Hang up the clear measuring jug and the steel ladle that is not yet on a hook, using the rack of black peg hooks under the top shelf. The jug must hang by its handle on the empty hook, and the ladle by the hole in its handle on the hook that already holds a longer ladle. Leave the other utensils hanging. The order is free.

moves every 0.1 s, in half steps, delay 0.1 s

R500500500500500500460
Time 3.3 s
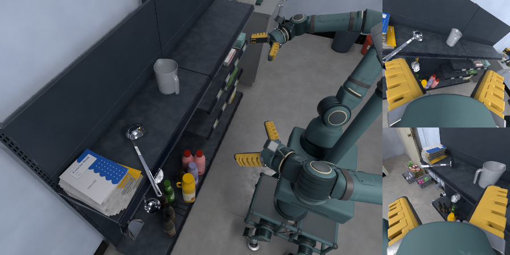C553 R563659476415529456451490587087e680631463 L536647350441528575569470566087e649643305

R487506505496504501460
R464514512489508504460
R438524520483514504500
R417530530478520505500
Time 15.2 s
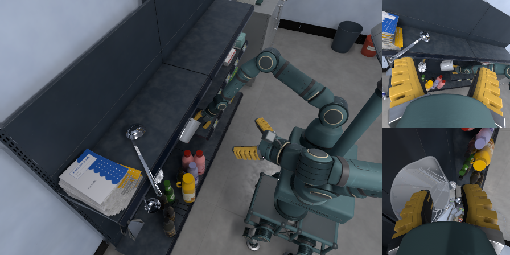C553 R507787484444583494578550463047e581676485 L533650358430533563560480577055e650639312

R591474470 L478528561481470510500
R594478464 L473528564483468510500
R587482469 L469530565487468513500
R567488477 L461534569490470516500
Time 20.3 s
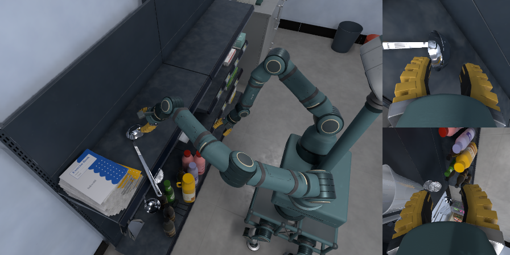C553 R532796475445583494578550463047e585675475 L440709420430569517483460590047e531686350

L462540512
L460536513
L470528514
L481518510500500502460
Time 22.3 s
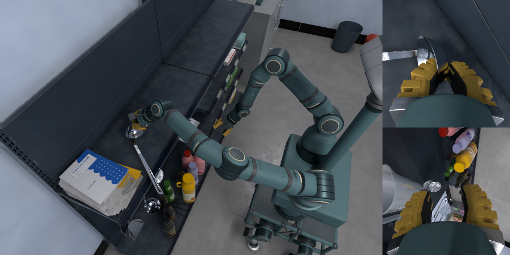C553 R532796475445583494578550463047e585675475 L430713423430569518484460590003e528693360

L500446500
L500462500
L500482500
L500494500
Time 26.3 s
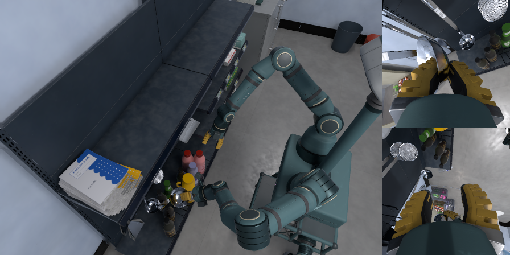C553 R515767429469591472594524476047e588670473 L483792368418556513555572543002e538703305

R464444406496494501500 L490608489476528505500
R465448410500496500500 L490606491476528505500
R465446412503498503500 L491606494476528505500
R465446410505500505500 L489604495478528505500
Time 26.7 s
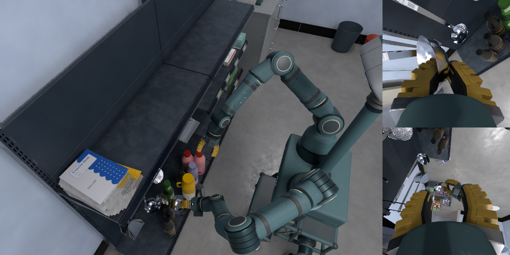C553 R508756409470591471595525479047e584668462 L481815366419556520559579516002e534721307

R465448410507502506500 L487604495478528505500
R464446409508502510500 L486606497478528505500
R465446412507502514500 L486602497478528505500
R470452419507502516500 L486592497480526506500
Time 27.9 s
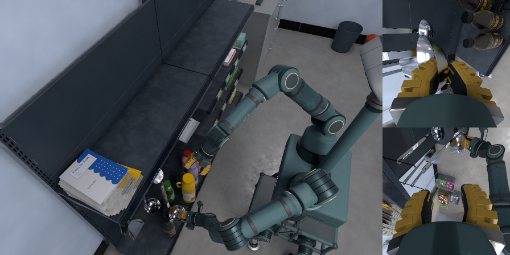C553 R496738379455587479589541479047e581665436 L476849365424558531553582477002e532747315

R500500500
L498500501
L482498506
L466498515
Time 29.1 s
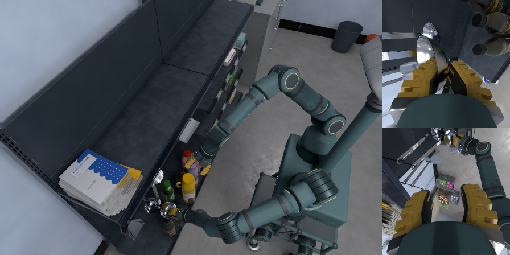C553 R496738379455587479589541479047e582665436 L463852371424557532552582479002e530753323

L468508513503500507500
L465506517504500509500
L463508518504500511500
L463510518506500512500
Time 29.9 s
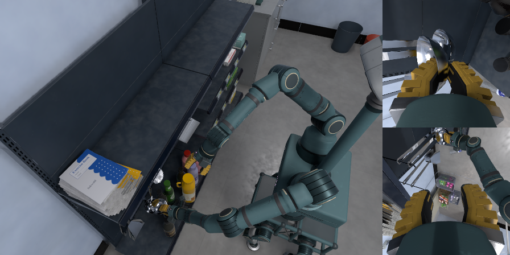C553 R496738379455587479589541479047e581665436 L449856377418545535542589483002e533767332

hold
hold
L500500500500500500532
hold
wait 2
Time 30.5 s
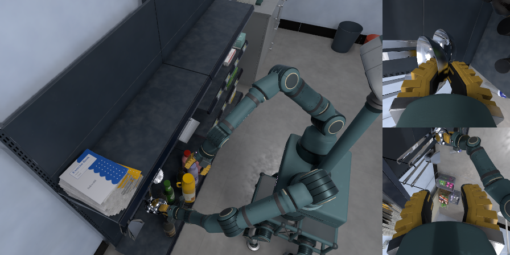C553 R496738379455587479589541479047e581665436 L449856377418545535542589483009e533767332

hold
hold
L502498499
L514488493
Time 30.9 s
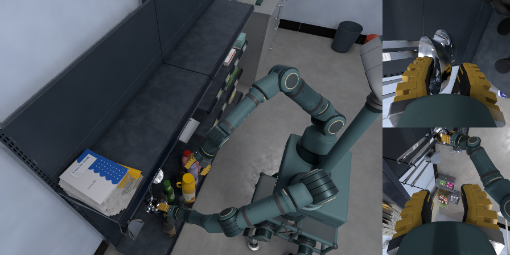C553 R496738379455587479589541479047e581665436 L449856377418545535541589483040e533767332

L527474488
L544464479
L559462475
L571468469
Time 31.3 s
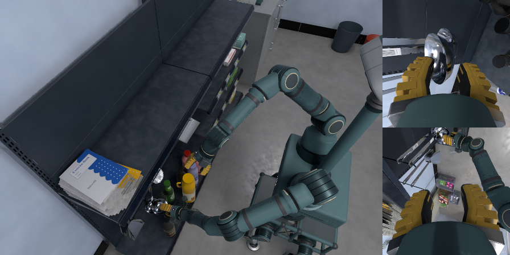C553 R496738379455587479589541479047e581665436 L456850374417545534541589483040e532757322

L578474467
L578482465
L576486466
L559490475
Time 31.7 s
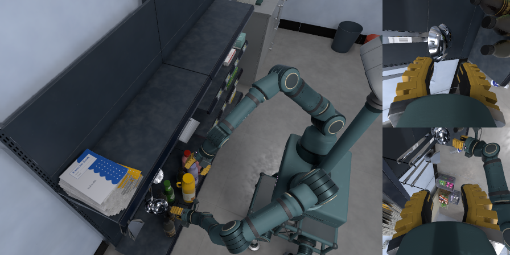C553 R496738379455587479589541479047e581665436 L473844367418545534542589483040e535750310

L539494484
L520498492
hold
hold
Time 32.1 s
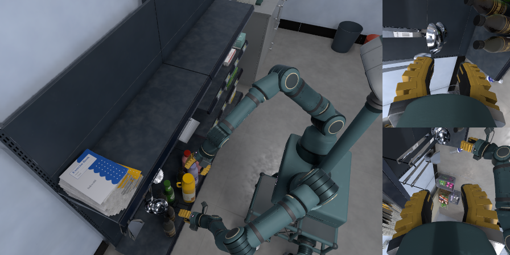C553 R496738379455587479589541479047e581665436 L480843364418545535541589483040e537749307

hold
L500500500
hold
hold
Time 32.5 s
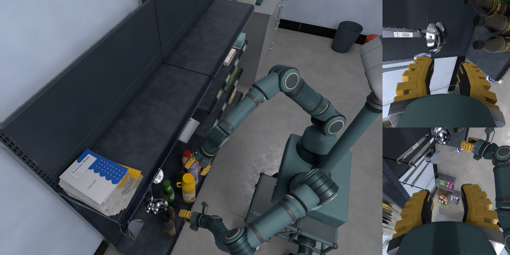C553 R496738379455587479589541479047e581665436 L480843364418545535541589483040e537749307

hold
hold
hold
hold
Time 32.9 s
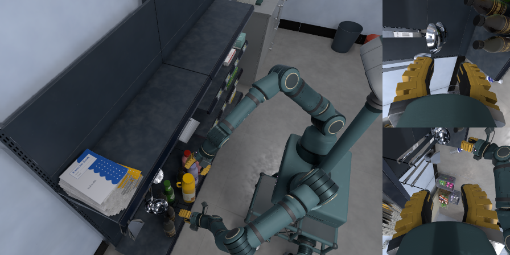C553 R496738379455587479589541479047e581665436 L480843364418545535541589483040e537749307

done
